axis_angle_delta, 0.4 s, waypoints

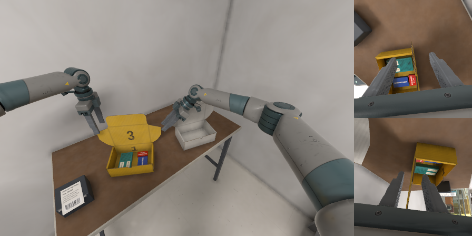R 726 20 197, -3 67 -74, -100 -5 0, 40. L 708 353 234, 0 0 -100, 100 5 0, 73. Base. Camera 144 -6 703, 79 -6 -61, -8 -100 0

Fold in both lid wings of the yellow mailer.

right position: 0.0 0.0 0.0; rotation: -0.56 -0.22 0.80 0.8
left position: 0.0 0.0 0.0; rotation: 0.06 -0.06 -1.00 0.7; gripper: 4.4
base: 0.0 0.0 0.0
